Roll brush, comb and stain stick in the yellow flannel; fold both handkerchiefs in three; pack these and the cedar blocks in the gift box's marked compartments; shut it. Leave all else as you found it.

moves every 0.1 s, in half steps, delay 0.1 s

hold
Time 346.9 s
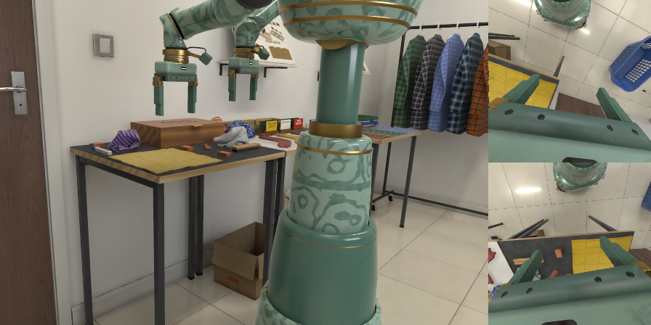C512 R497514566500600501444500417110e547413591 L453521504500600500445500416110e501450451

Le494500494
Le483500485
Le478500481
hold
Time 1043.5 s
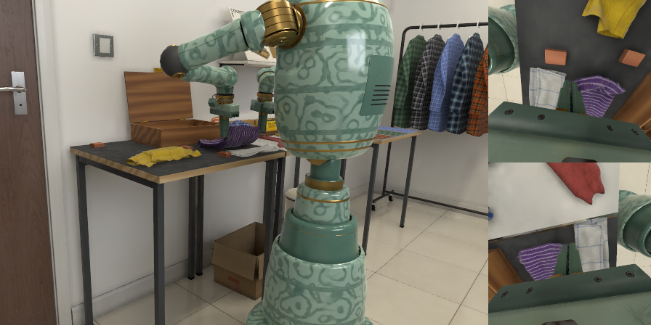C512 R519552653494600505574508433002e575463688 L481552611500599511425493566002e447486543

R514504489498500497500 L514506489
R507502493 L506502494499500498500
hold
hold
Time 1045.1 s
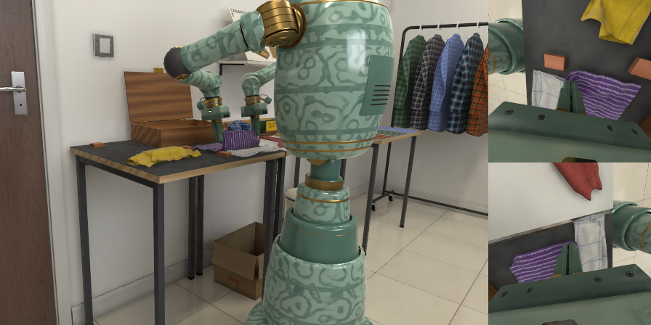C512 R514556655517597486573477435002e565468683 L477556613521597492427521565002e449487548

R485510510484500482500 L485510510483502485500
R486512509484500482500 L485512510484500486500
R488512510485500484500 L486512509486500485500
R488514510485500484500 L488512507485500484500
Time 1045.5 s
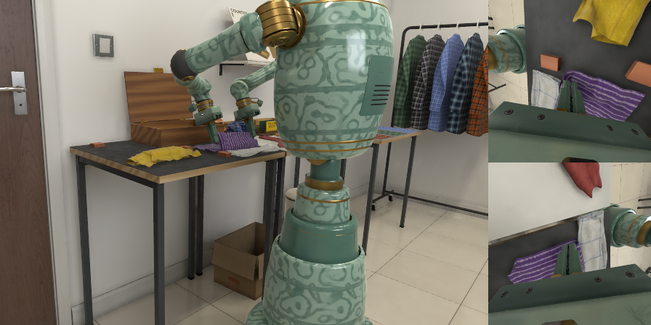C512 R510558657531591473568459439002e556473678 L473558615533592480432538562002e453488556

R488516510485500484500 L490512506485500484500
R490518511487500482500 L491512508486500485500
R490518511490500488500 L493514507489500490500
R489516509494500494500 L493514504493500493500
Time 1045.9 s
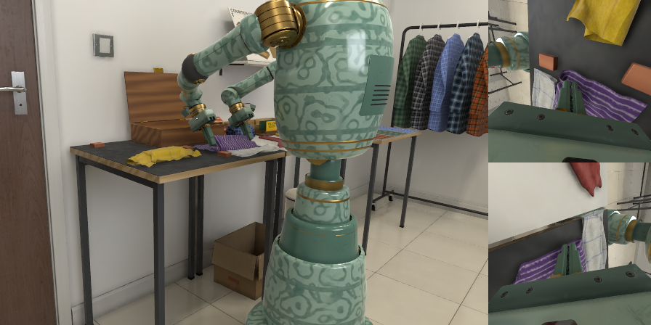C512 R508562659543582462561443445002e546480668 L471561617545584470438554557002e461491567

R493512507498500497500 L493512504495500496500
R496508505498500497500 L495508503496500498500
R497504502 L498504501
hold
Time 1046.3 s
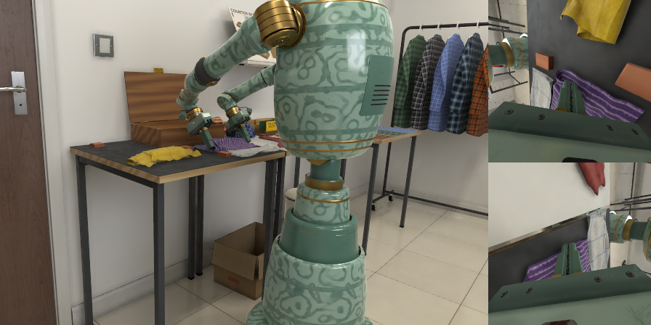C512 R506565660546579459559439447002e539488657 L469564618549581466441559555002e470492575

hold
hold
hold
R501500502500500500510e493512478 L500500500500502500510
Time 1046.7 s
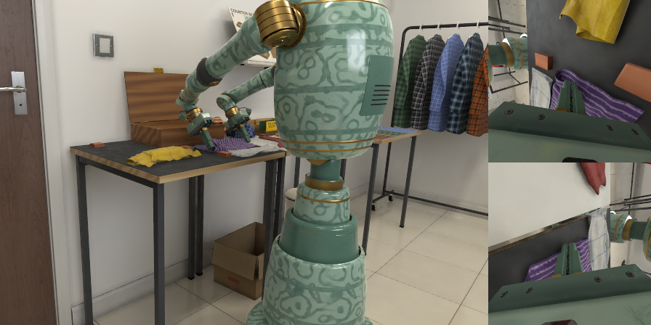C512 R505565660546579459559439447002e539489655 L469564618549581466441559555002e470492575

R498500501500500500508e490518469 L498500501500502500508
R499498498e495504489 L498498501500500500500
R500496500500500500497e502492511 L497498502500500500497
R498496504501500502500 L495498503501500502500
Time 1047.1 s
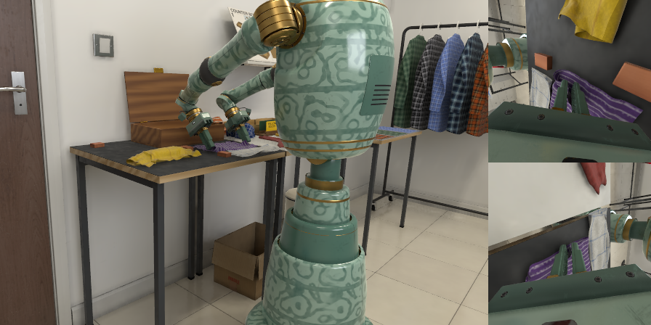C512 R505565661546579459559439448003e537490651 L469564618548581466441559555003e472492577

R497500507504500502506 L496498505505500504506
R494500509510500508500 L489498509508498509500
R488498510514500515500 L484500512514498515500
R484498515517500520500 L483500518517500520500
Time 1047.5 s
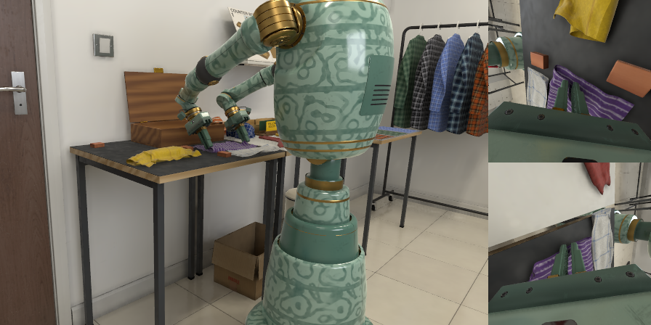C512 R504565662542583463562444445008e539487657 L467564620544584470438553557008e470491576

R484500515519500523500 L480500517519500523500
R484498515520500525500e541474550 L478500518522498524500
R482494516520500525500 L479496520523498521500
R482486516519500523500 L481488519520500521500
